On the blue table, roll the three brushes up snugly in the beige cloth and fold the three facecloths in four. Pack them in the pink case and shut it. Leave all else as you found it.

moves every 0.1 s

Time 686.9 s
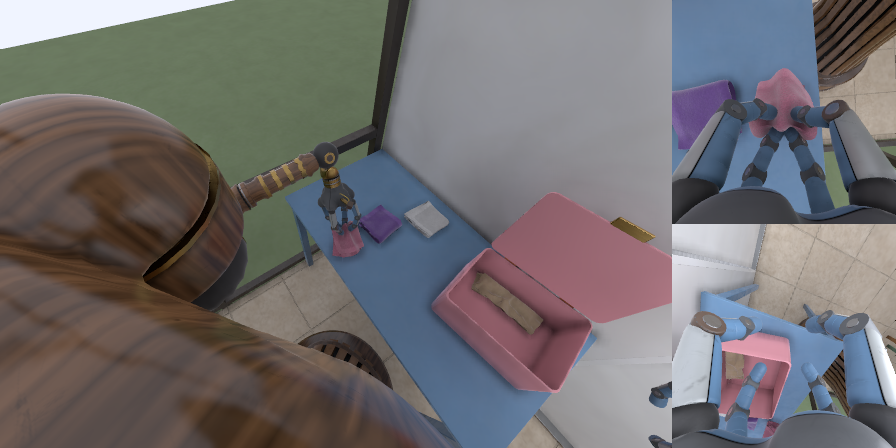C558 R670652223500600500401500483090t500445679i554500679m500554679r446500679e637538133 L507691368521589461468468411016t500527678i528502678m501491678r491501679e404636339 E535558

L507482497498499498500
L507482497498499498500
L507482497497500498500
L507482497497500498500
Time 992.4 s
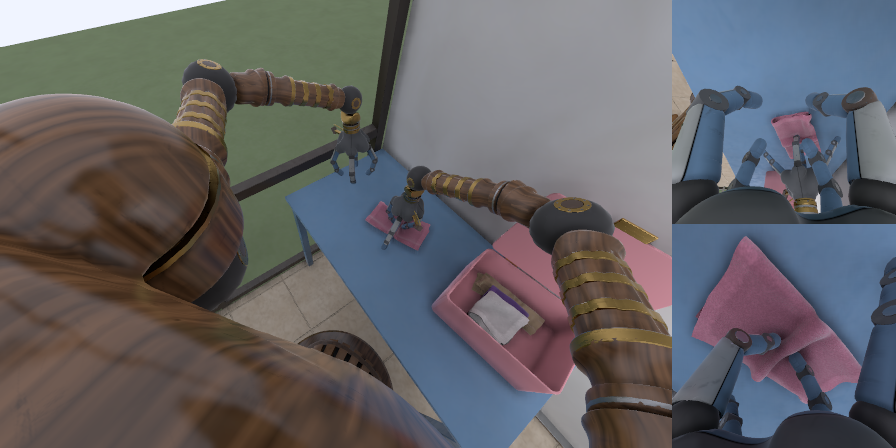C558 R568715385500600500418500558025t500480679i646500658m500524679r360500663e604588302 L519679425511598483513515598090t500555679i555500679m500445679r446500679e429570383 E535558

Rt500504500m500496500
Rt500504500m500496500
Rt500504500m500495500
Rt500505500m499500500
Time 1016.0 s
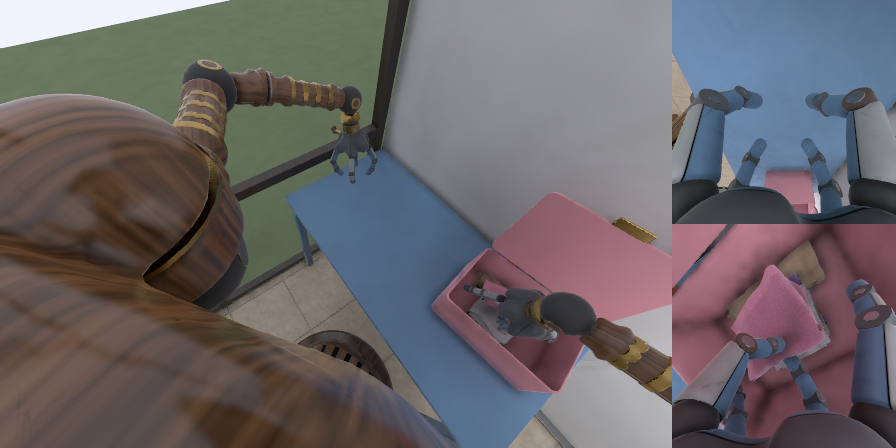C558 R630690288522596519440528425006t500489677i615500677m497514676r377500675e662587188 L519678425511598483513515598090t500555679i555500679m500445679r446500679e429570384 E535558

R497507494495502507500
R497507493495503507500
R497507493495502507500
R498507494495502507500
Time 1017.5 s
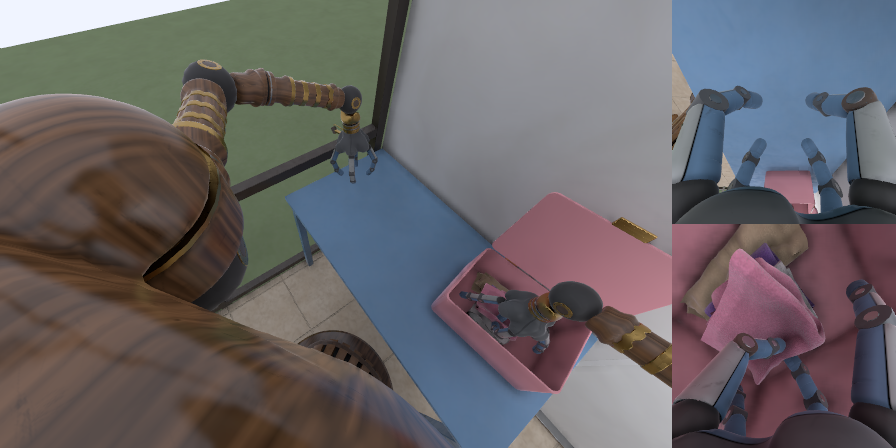C558 R628698283502600502432503427006t500489676i615500677m497515677r377500675e662588191 L519678425511598483513515598090t500555679i555500679m500445679r446500679e429570384 E535558

R499498498498500502500t500497499i515500492m503498497r491500494
R499497498497500504500t500486502i522500487m503509501r484500489
R499497497495499506500t500483502i525500484m503513502r480500484
R498497497494498507500t500485502i517500487m502513502
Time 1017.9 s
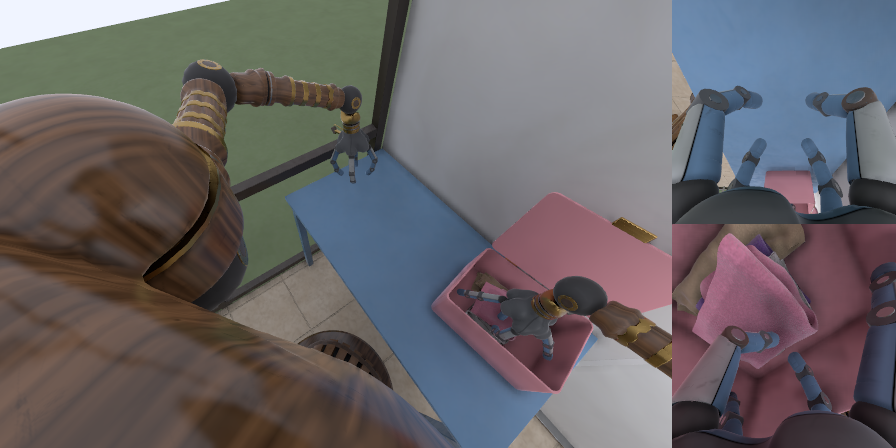C558 R627697282495600496433494426031t500474678i640500662m500525678r362500664e663587193 L519678425511598483513515598090t500555679i555500679m500445679r446500679e429570384 E535558

R498497497494498507500t500494501m500507501
R498497496494499507500r491500492
R498497496493499508500t500501500
R498497496493499508500r495500496
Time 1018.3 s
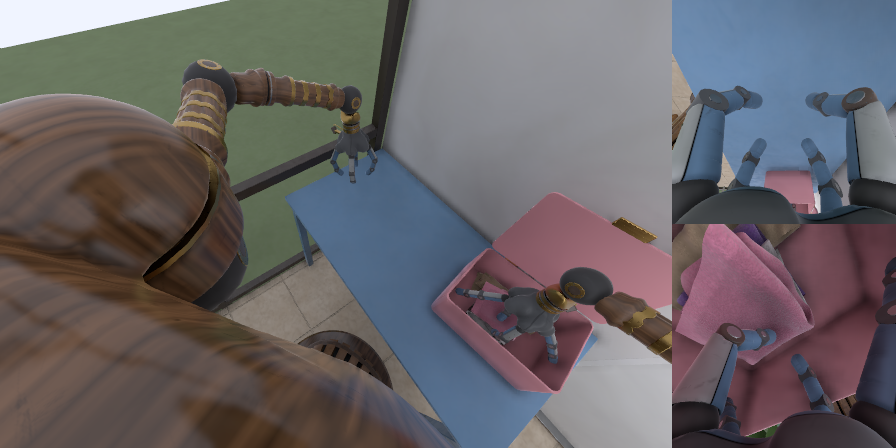C558 R626697281484598486436479426039t500471679i646500657m500529679r355500658e663586197 L519678425511598483513515598090t500555679i555500679m500445679r446500679e429570384 E535558

R498497496495500506500r498500498
R498496497496500504500
R498494498497500503500
R498491499
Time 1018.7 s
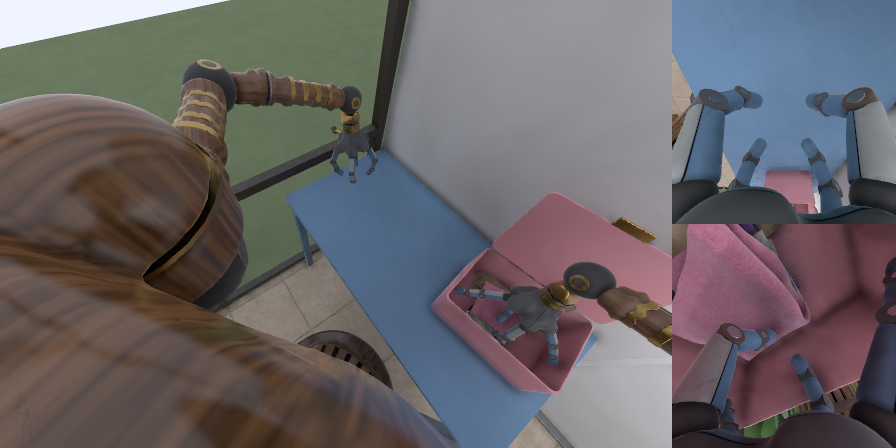C558 R625695280478596481437471428039t500471679i646500657m500529679r354500657e663586199 L519678425511598483513515598090t500555679i555500679m500445679r446500679e429570384 E535558

R499488499
R499485498
R499483498501500499500
R500481499502500498500
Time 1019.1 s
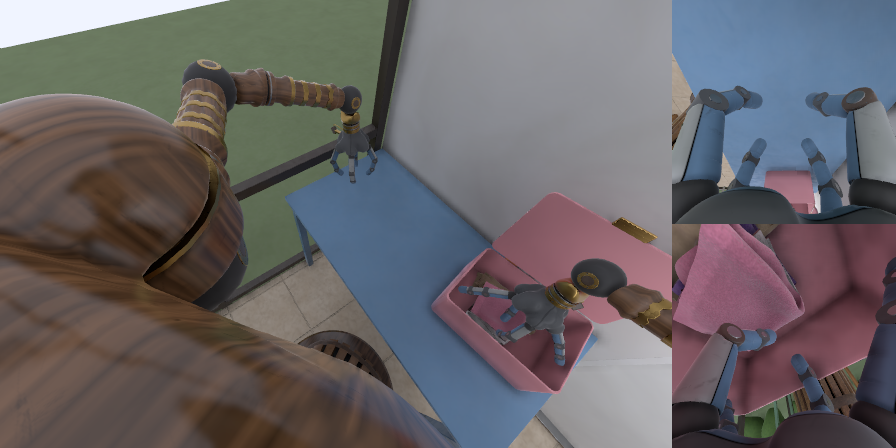C558 R625689279479596482437473427039t500471679i646500657m500529679r354500657e664583198 L519678425511598483513515598090t500555679i555500679m500445679r446500679e429570384 E535558

R500479500503500497500
R500483500
R500491499
hold
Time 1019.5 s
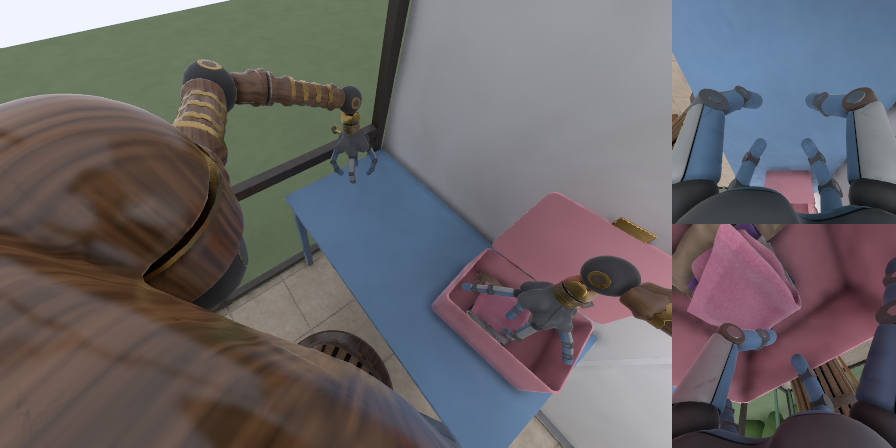C558 R625683280481597484436476427039t500471679i646500657m500529679r354500657e665578196 L519678425511598483513515598090t500555679i555500679m500445679r446500679e429570384 E535558

hold
hold
hold
R501486501502500497500
R502473502505500495500
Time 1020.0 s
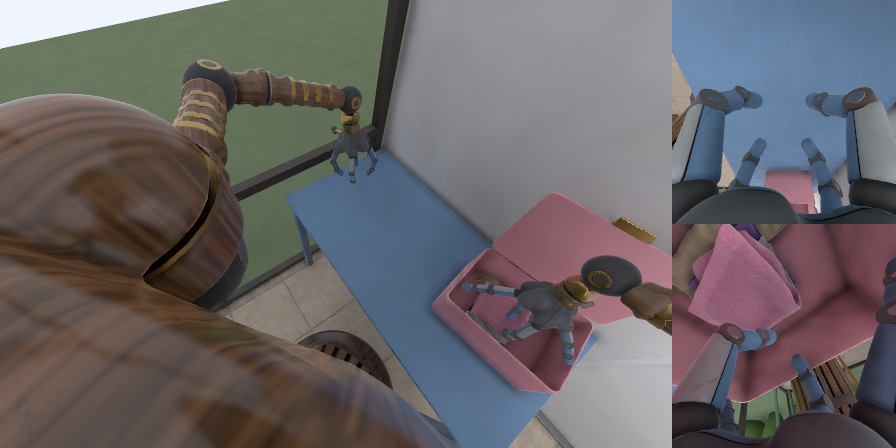C558 R625683280482597484436476427039t500471679i646500657m500529679r354500657e665577196 L519678425511598483513515598090t500555679i555500679m500445679r446500679e429570384 E535558

R503468503506500494500
R505469503505500494500
R506469505505500494500
R506470506505500494500
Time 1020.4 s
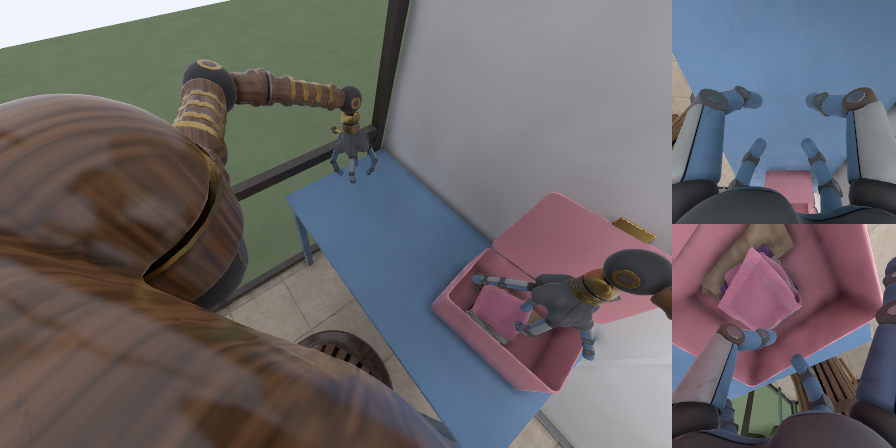C558 R628670282491599492434488425039t500471679i646500657m500529679r354500657e666567192 L519678425511598483513515598090t500555679i555500679m500445679r446500679e429570384 E535558

R506470506505500494500
R506470506506500494500
R506470505506500494500
R506470506505500494500
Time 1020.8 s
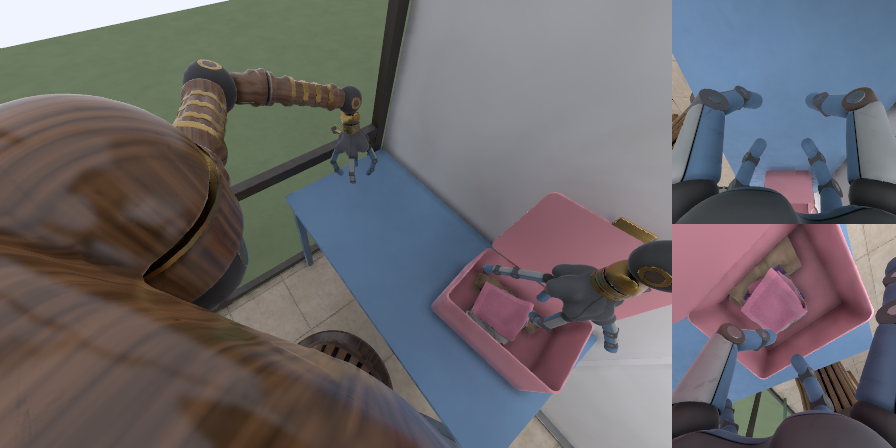C558 R631655286502600502434503425039t500471679i646500657m500529679r354500657e666558189 L519678425511598483513515598090t500555679i555500679m500445679r446500679e429570384 E535558

R508471507505500494500
R509472509505500494500
R509473509505499494500
R510473509505500494500
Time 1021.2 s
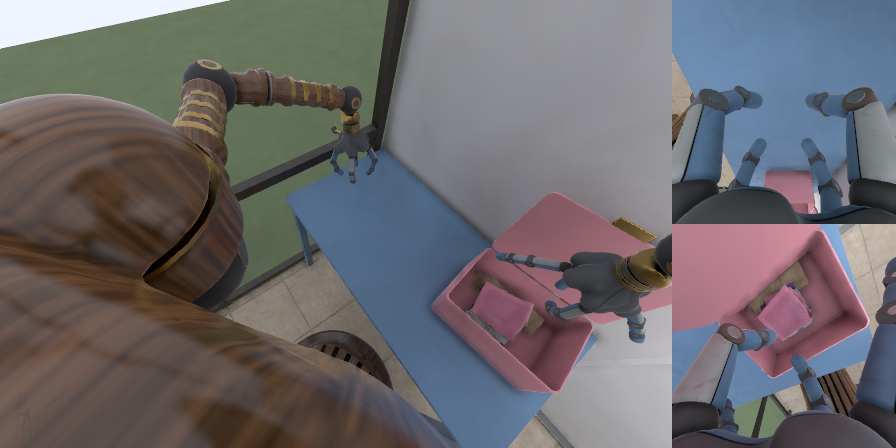C558 R635643290511599509435514425039t500471679i646500657m500529679r354500657e665551188 L519678425511598483513515598090t500555679i555500679m500445679r446500679e429570384 E535558

R510473509505500495500
R509474508505500495500
R505483504
R501494501501500499500
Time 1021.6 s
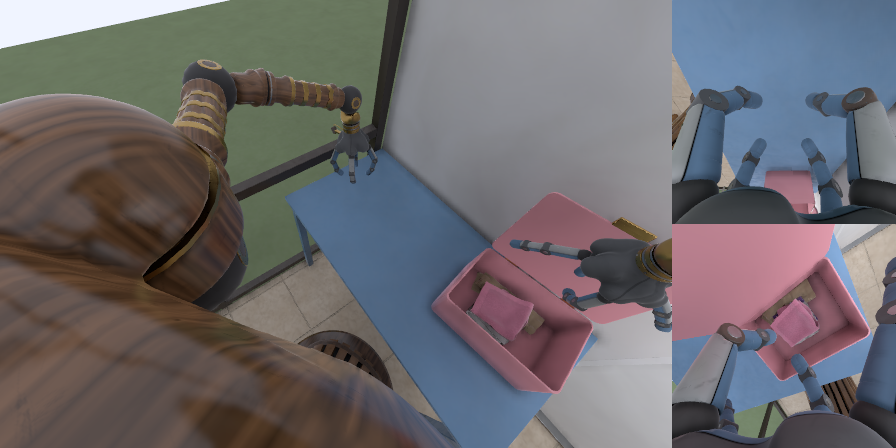C558 R640634294517597515436523427039t500471679i646500657m500529679r354500657e665545187 L519678425511598483513515598090t500555679i555500679m500445679r446500679e429570384 E535558

hold
R500499499
hold
hold
R501491500501501499500 L511495487
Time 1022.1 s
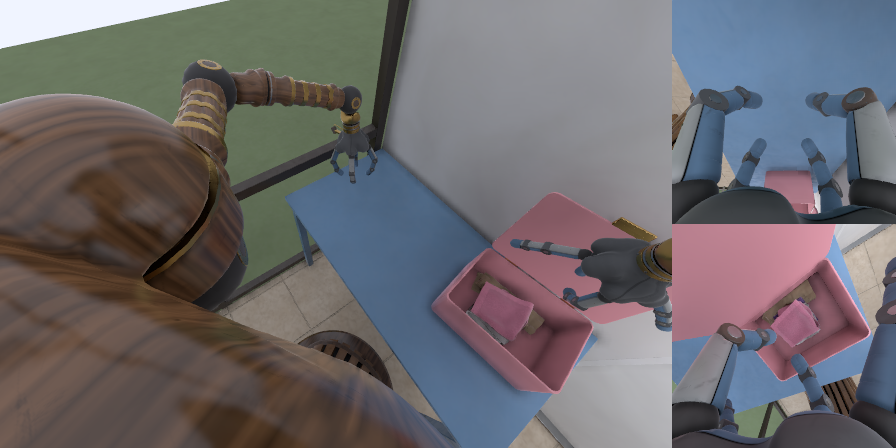C558 R640634294518597516436523427039t500471679i646500657m500529679r354500657e664545187 L519678425511598483513515598090t500555679i555500679m500445679r446500679e429570384 E535558

R503484502502501498500 L522491476e511499503
R505481503502501498500 L527490471500499499500e514498504
R505481503502502499500e500499501 L526490471499499499500e514498503
R505481504503502499500e500499501 L526490472e515498504
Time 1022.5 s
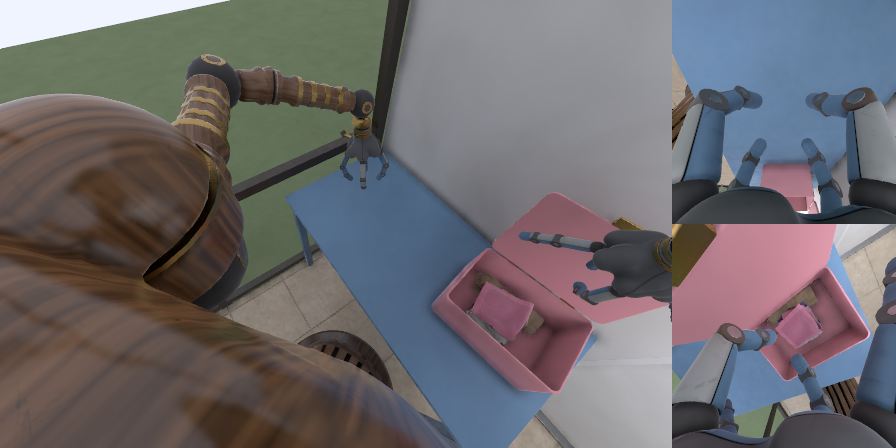C558 R642626296520596518435527429039t500471679i646500657m500529679r354500657e664542186 L530675414512598483512516598090t500555679i555500679m500445679r446500679e432568385 E535558

R504482504502501498500 L526491473e518498504
R504481504502501498500 L526491472499499499500e516501503
R504482504502502499500 L525491472e517501503
R504481504502502498500 L526490472e519500503
